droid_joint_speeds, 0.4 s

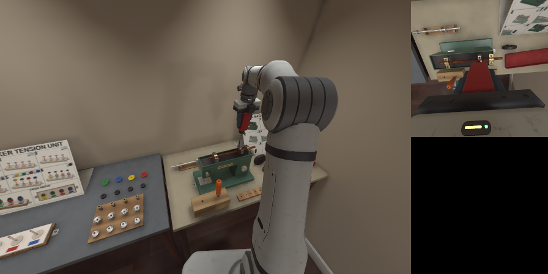R joints 7 22 81 0 76 -23, 612 -64 379, 1 0 -100, 28 -96 0, 42. Torso joints 482. Base. Camera 8 147 767, 79 -3 -61, -4 -100 0

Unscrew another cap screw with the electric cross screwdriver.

[0.01, -0.04, -0.04, 0.00, 0.07, 0.00, 0.73, 0.000, 0.000, 0.000, 0.000]
